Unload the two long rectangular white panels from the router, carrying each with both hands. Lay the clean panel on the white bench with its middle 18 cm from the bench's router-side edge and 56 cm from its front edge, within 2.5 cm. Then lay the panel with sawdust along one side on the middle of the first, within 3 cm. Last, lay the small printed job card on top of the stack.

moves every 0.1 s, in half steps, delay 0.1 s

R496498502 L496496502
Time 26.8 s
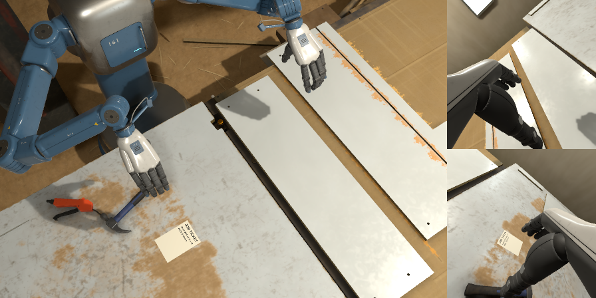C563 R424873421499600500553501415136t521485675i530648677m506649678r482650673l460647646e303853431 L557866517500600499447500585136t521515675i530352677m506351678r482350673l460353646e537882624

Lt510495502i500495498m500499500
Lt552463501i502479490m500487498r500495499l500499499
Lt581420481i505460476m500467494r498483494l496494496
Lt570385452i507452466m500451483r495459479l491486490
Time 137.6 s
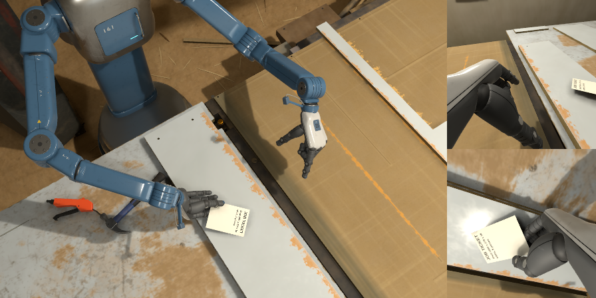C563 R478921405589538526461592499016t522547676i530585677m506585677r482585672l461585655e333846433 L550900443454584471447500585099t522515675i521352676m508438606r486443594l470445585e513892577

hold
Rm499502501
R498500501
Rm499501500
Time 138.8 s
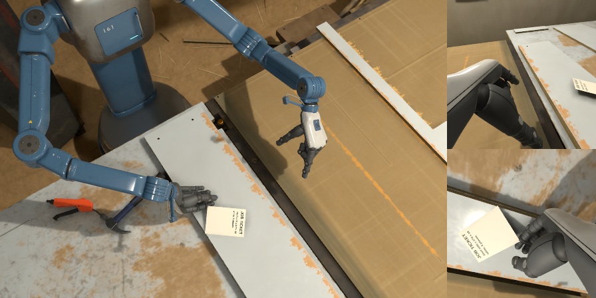C563 R469921412589538525461592499018t522547676i530586678m505586678r482587672l461590655e322845432 L550900443454584471447500585099t522515675i521352676m508438606r486443594l470445585e513892577

R456488528503502501500t499494501i500506500m501510500r500506500l500506500
R451474528504504505500m501510500
R444454522507510510500t500497500m500507500
R441434519509512514500m499499500e464450495
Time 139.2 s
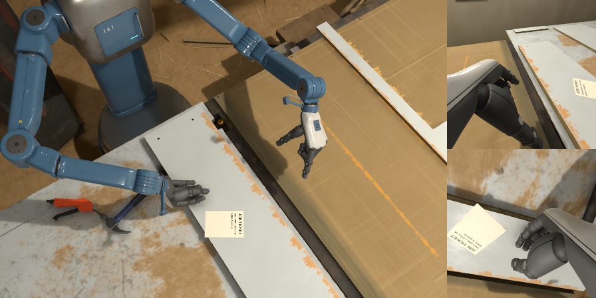C563 R461918416589540523459591501030t521542677i530591678m506595678r482592672l461596655e315842431 L550900443454584471447500585099t522515675i521352676m508438606r486443594l470445585e513892577

R440424518510514515500m499496500
R440424518510514515500
R438426519510514517500
R439426516510514517500
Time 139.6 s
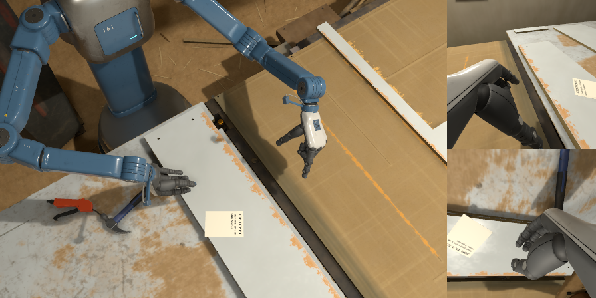C563 R449904419586548516450586512030t521541677i530592678m505592678r482593673l461596655e306832431 L550900443454584471447500585099t522515675i521352676m508438606r486443594l470445585e513892577

R440424518510514517500
R448434516509512514500
R469460510
hold
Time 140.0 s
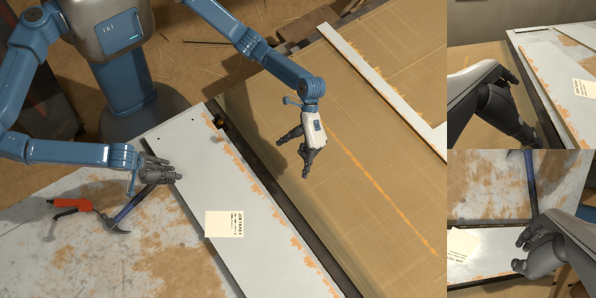C563 R438891422582556511443579522030t521541677i530592678m505592678r482593673l461596655e298823431 L550900443454584471447500585099t522515675i521352676m508438606r486443594l470445585e513892577

hold
hold
hold
hold
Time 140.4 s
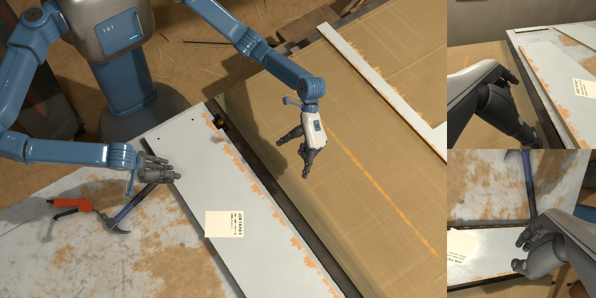C563 R438891422582556511443579522030t521541677i530592678m505592678r482593673l461596655e298822432 L550900443454584471447500585099t522515675i521352676m508438606r486443594l470445585e513892577

hold
hold
hold
hold
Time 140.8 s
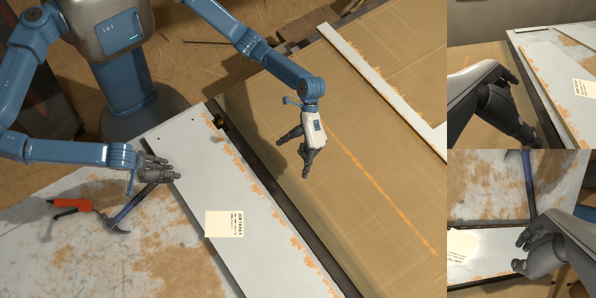C563 R438891422582556511443579522030t521541677i530592678m505592678r482593673l461596655e297822432 L550900443454584471447500585099t522515675i521352676m508438606r486443594l470445585e513892577

hold
hold
hold
hold
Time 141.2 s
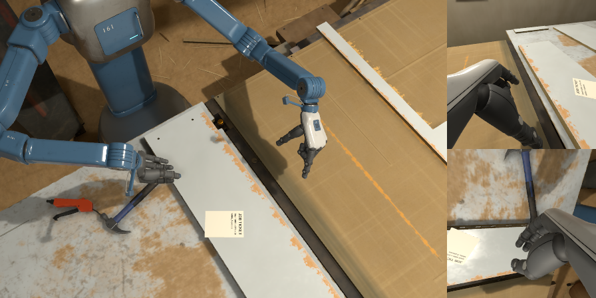C563 R438891422582556511443579522030t521541677i530592678m505592678r482593673l461596655e297822432 L550900443454584471447500585099t522515675i521352676m508438606r486443594l470445585e513892577

hold
hold
hold
hold
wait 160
done
